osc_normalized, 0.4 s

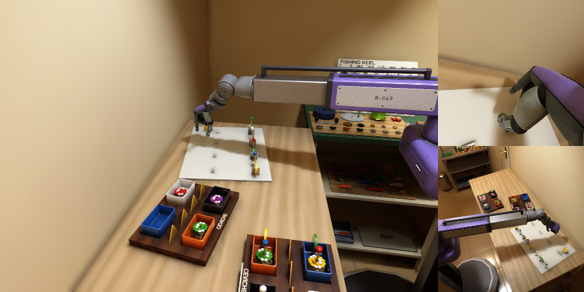R 844 -138 80, 2 4 -100, 86 -50 0, 26, tips 15 17 122, 15 79 123, 7 36 87, -8 31 78, -18 32 70. Base. Camera 522 957 599, 20 -87 -46, -97 -23 1

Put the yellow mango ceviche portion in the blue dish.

[0.040, -0.421, -0.009, -0.015, 0.015, -0.460, 0.45, 0.000, 0.000, 0.000, 0.000, 0.000, 0.000, 0.000, 0.000, 0.000, 0.000, 0.000, 0.000, 0.000, 0.000, 0.000, 0.000, 0.000, 0.000]
